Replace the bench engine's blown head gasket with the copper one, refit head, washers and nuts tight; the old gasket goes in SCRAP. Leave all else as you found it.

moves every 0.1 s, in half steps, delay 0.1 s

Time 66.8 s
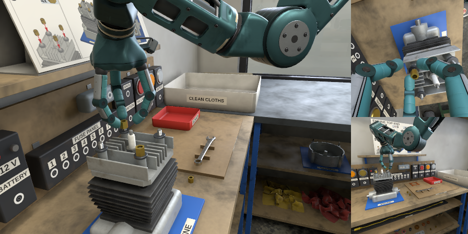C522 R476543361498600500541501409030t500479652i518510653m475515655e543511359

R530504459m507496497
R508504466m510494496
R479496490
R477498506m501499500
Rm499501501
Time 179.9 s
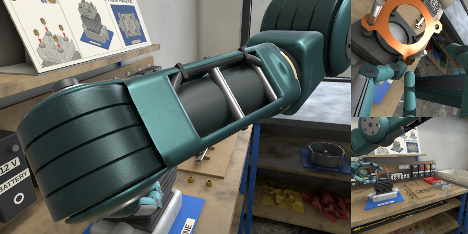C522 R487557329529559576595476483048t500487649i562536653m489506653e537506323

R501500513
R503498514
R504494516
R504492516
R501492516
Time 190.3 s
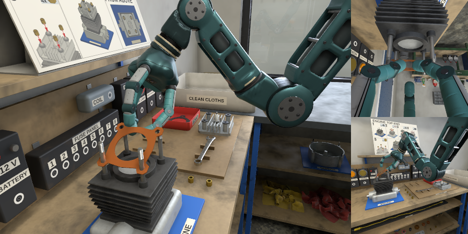C522 R482546352476570433571466439028t500484653i512507653m469518653e556545376

R500500500t500508496i492495495
R501506501
R501506501
R500504500t500497502i502501502
R499498499t500493504i505503504
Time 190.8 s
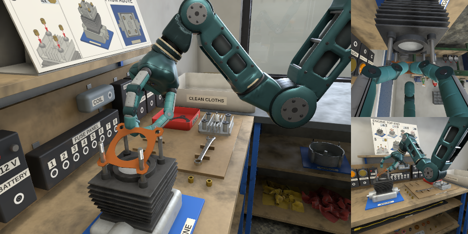C522 R482547352475570433572467439020t500490650i507504650m469518653e558545376

R500490497t500490506i507504505
R500486497t500492504i507504504
R500484497t500497502
R500484497t500504498i499499499
Rt500511493i496497496
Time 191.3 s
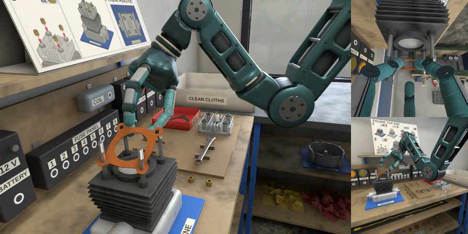C522 R482545352475570433572466439035t500478657i517510656m469518653e556544376

R499494499t500514492
R500500500t500516490
R501504501t500520488
R504508501
R506506500t500501502
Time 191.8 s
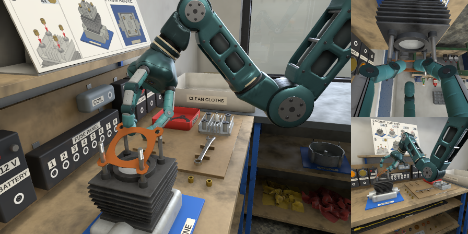C522 R481547352475570433572467439026t500489650i513508653m469518653e557545376

R504502499t500496506
R503496497t500493507
R501492499t500490506
R499486499t500491503
R499484499t500494500i499500499
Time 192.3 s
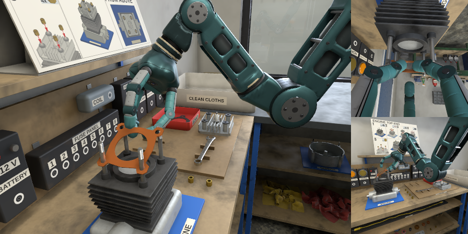C522 R482546352475570433572467439030t500482656i513508653m469518653e557545376

R500484497t500500496
Rt500502495
R500492497t500507493
R500498500t500514491
R501504501t500519491
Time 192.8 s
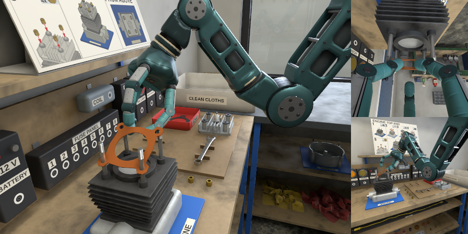C522 R482545352475570433572467439033t500480652i515509653m469518653e556545376

R501508501t500519493
R503508500
Rt500511496
R504496496
R504488496t500507497
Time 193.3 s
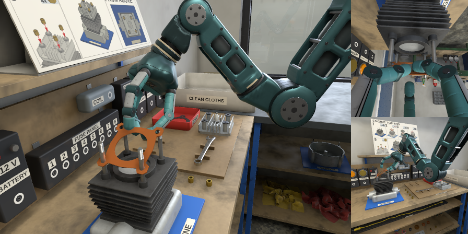C522 R481547353475570433572467439021t500494648i512507652m469518653e558545376

R503482494t500507496
R500478494
R499478493
R499480493t500510494
R497484494
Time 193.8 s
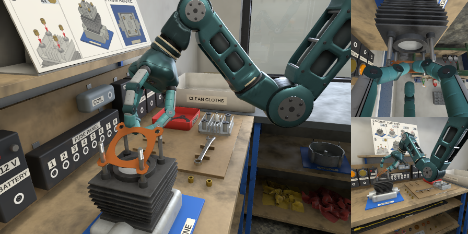C522 R482546352476570433571466439024t500490650i512507652m469518653e556545376

R499490496
R499498496
R500504497
R500504497
hold
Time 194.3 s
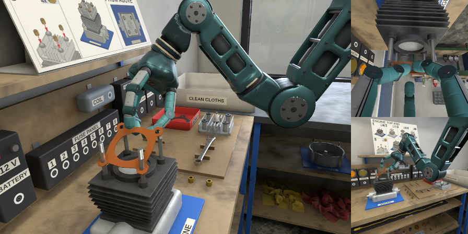C522 R482547353475570433572467439021t500494648i512507652m469518653e558545376

R503496497
R503488494
R503482494
R501478493
R499476493
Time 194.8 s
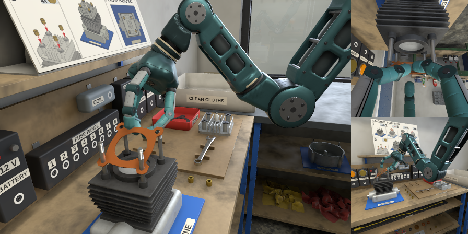C522 R482547352476570433571466439022t500492649i512507652m469518653e557545376

R499478493
R497484494
R497492494
R499498496
R500502497
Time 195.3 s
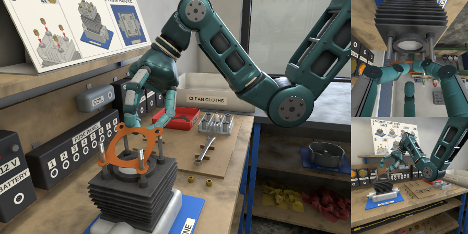C522 R482547352476570433571466439023t500492650i512507652m469518653e557545376

R500504497
hold
hold
hold
R503504497
R503508497
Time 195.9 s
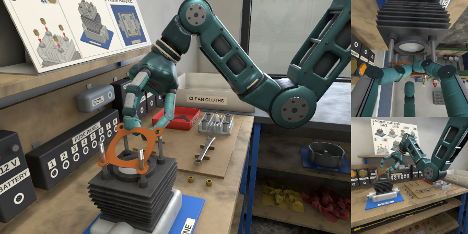C522 R481548352475570433572467439020t500496647i512507652m469518653e558545376

R503506497
hold
hold
hold
Rt500501494i498499501
Rt500493497
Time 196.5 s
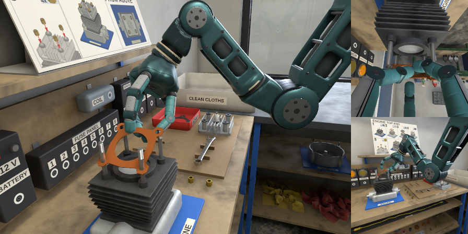C522 R482549352475570433572467439018t500499645i512507652m469518653e559546376

Rt500490498
Rt500486502
R501500501t500489505
Rt500496507
Rt500503505
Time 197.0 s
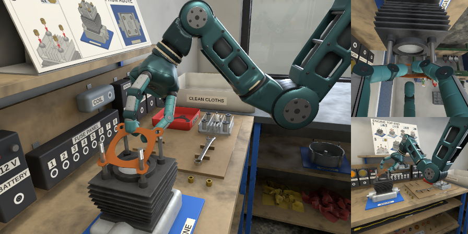C522 R482549352475570433572467439026t500484646i510506653m469518653e559546376

Rt500503505
Rt500501503
hold
hold
hold
R503498511
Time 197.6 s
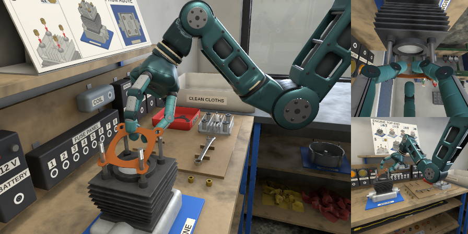C522 R482549352475570433572467439025t500486652i510506653m469518653e559546376

R506494520501500501500
R507484518507496501500
R506472511516490501500
R501458501525486503500
R500456494528486503500
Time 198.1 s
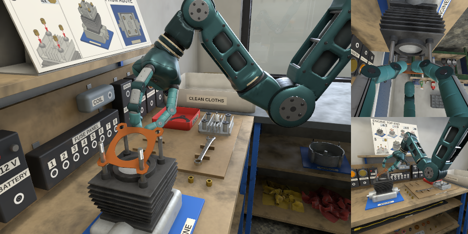C522 R483544356477575438575473440025t500486652i510506653m469518653e554543376

R499470496518490501500
hold
R501500501500500500500
hold
Ri508504500m509495500
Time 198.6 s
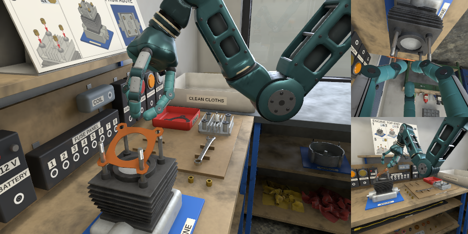C522 R483539356479581445579480442025t500486652i510506653m469518653e550541375

Ri508504499m507496502
Ri508504499m507496502
Ri508505499m508496501
Ri510506501m510494500
Ri511506501m511494499
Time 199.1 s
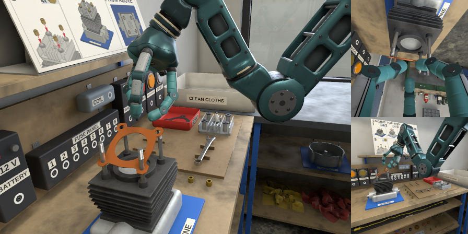C522 R483540355479581445579480442025t500486652i520511651m478513655e550541375

Ri511506501m510494498
hold
hold
hold
R491498489518492496500
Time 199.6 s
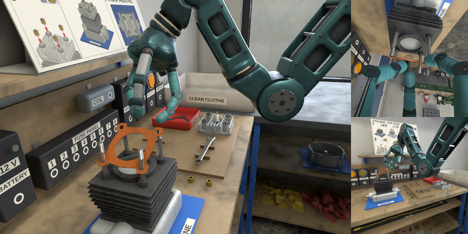C522 R483540355479581445579480442026t500486652i532518653m489506653e550541375

R483498475535484490500
R473498459552476487500
R469500449562472486500
R470500445568468486500
R476504445566468484500
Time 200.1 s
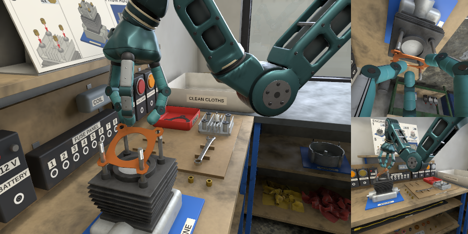C522 R478540348497598481588493452026t500486652i532519653m489506653e538529357

R486508446562466477500
R494510446558464470500
R497514446558464470500
R498520448558466473500
R500528463544478481500
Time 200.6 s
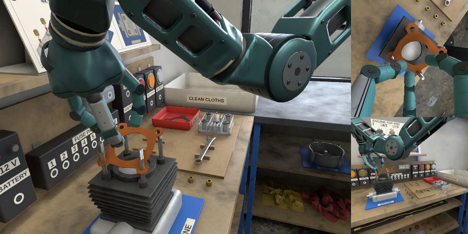C522 R475543335518590540597489480026t500486652i532519653m489506653e534514336

R501536482528490489500
R501542496518496493500
R500544500514498494500
R500542503511500497500
R501536504510500499500
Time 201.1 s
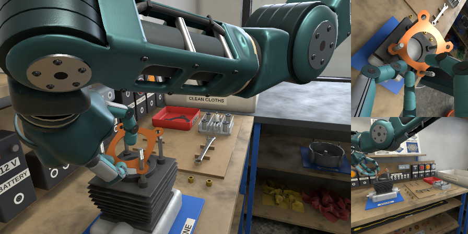C522 R475552332524575562597482484026t500486652i532519653m489506653e534508330

R503524506
R504514513
R506506517
R506500517
R504494510
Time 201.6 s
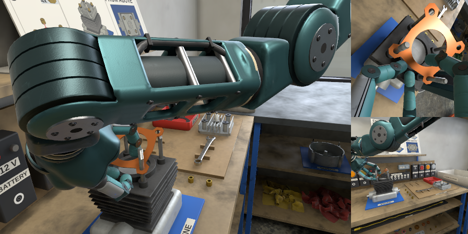C522 R476557335524573564597483484026t500486652i532519653m489506653e535512332

R501492504
R500490503t500500501
R501488504
R501488504t500502500
R503488506t500504498
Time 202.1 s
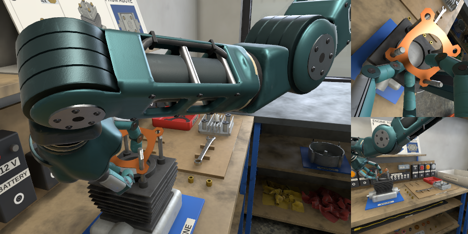C522 R477556335524573564597482484027t500484654i532519653m489506653e536513332

R503488506t500507497
Rt500509495
Rt500511494
Rt500512492
Rt500512492
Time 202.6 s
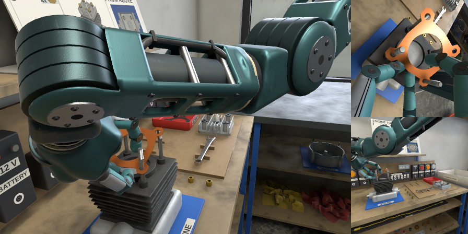C522 R477556335524573564597482484026t500486652i532519653m489506653e536513332

R504486507504500499500
R503484508504498496500t500510495
R504482510506496494500t500509497
R506484511507496496500t500508499
Rt500507500
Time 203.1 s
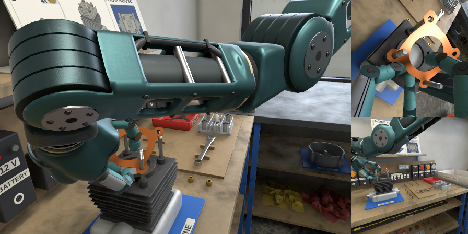C522 R476556336526570567596477487025t500487652i532519653m489506653e535512332

Rt500506500
Rt500505499
Rt500505497
Rt500505494
R504486513t500506492
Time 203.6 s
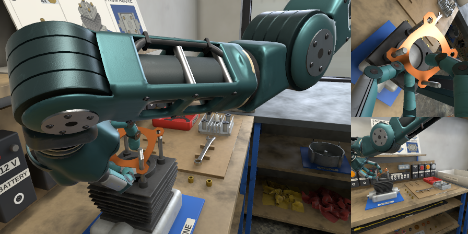C522 R477555336525570567597477487027t500485654i532519653m489506653e535511332

R504482513t500506492
Rt500507493
Rt500504499
Rt500498505
Rt500501504
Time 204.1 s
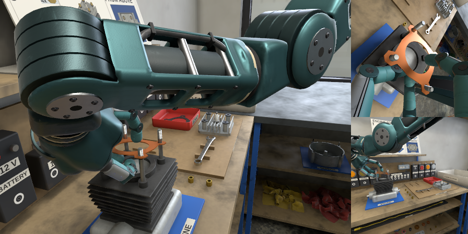C522 R477553337525569567597478486023t500491648i532519653m489506653e535512332

Rt500500505
Rt500496504
R503500500t500495502
R500502497
R497508494
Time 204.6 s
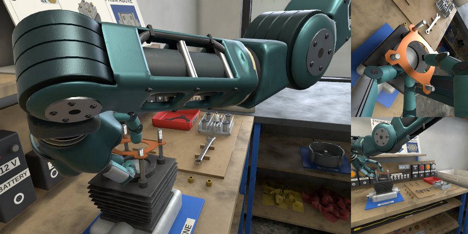C522 R477554337525569567597478486026t500486653i532519653m489506653e535511332

R497510492
R499510493
R497510494
R499510496
R499506496
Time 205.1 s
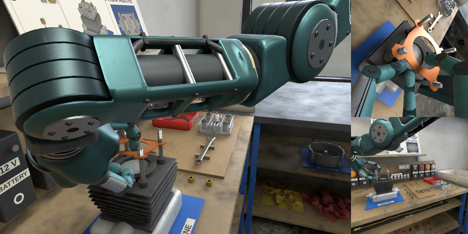C522 R477556335526569568597478486026t500486653i532519653m489506653e534509330

hold
R499502499
hold
hold
hold
R500494500
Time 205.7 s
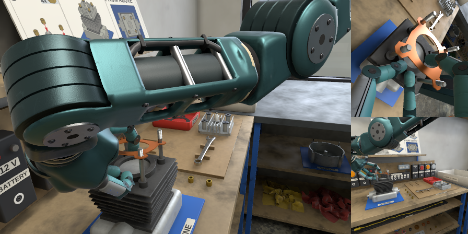C522 R476557335525569567597478486026t500486653i532519653m490506652e533508330

R500488497497500500500
R496482493493500501500
R494480492492500503500
R490480490487500504500
R487484487483500506500
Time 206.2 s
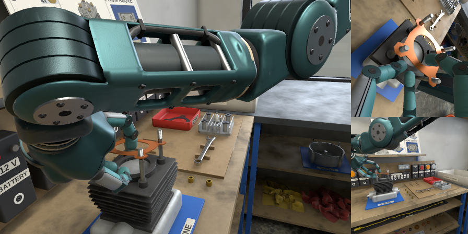C522 R475553333524573564597479488026t500486653i532519653m490506652e533509331

R487486484479500507500
R489490486477500509500
R493500493484500507500
R497510497
R499514499
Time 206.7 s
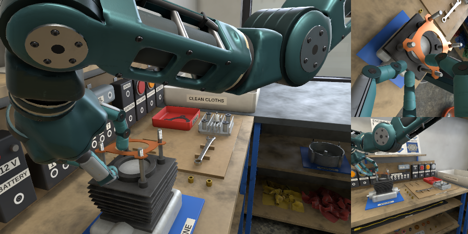C522 R472551330519584551598484491026t500486653i532519653m490506652e534511333

R501514499
R500514500
R500514500
R500512500
R501508501
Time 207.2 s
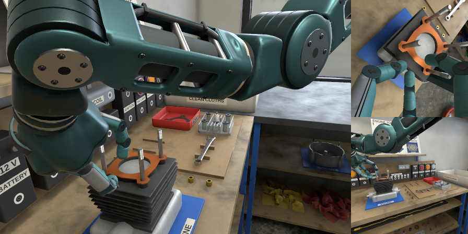C522 R472555330519584551598483491026t500486653i532519653m490506652e534512333

R501504501
R500502500
hold
hold
R500498500
